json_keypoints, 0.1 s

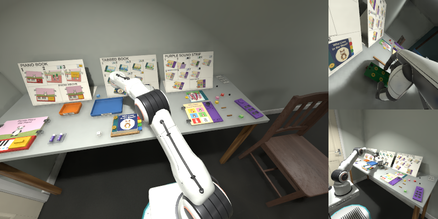R 724 109 27, 0 -20 -98, 2 -98 20, 30, tips 23 31 157, 24 102 157, 9 64 89, -15 61 79, -31 59 72. Base. Camera 22 142 639, 70 -13 -70, -19 -98 0
{"arm": {"points": [724.5, 132.1, 144.2, 723.7, 133.3, 21.6, 724.6, 84.0, 31.5], "thumb": [22.6, 31.1, 157.3], "index": [23.8, 101.6, 157.4], "middle": [9.0, 63.7, 89.4], "ring": [-14.7, 61.1, 79.4], "little": [-31.1, 59.2, 72.4]}, "base": [0.0, 0.0, 0.000]}

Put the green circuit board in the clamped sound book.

{"arm": {"points": [724.1, 131.3, 156.1, 723.5, 124.9, 35.0, 724.1, 90.6, 41.9], "thumb": [23.0, 40.7, 154.6], "index": [25.1, 91.9, 154.5], "middle": [9.0, 63.7, 89.3], "ring": [-15.1, 61.5, 78.6], "little": [-30.2, 58.7, 73.1]}, "base": [0.0, -0.1, 0.000]}
